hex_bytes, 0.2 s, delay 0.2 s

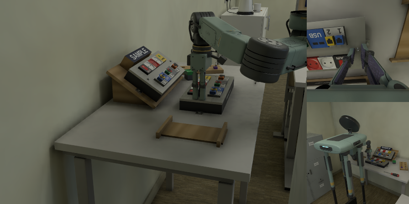R 159 401 1156, 0 100 -1, -41 -1 -91, 17. Base. Camera 464, -1 35 94, 100 1 0

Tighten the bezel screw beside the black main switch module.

8048288037FC7F4253DC2800800800
